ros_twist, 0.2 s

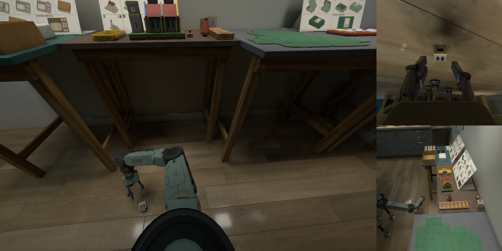R 547 279 105, -50 -20 -84, 37 -93 0, 56. Base. Head -5 43. Camera 239 -7 946, 73 -7 -68, -9 -100 0

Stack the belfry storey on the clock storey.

twist: {linear: {x: -0.011, y: -0.004, z: -0.029}, angular: {x: 0.00, y: 0.00, z: 0.00}}
gripper: {position: 0.056}
cmd_vel: {linear: {x: 0.000, y: 0.000}, angular: {z: 0.00}}
head: {pan: 0.00, tilt: 0.00}
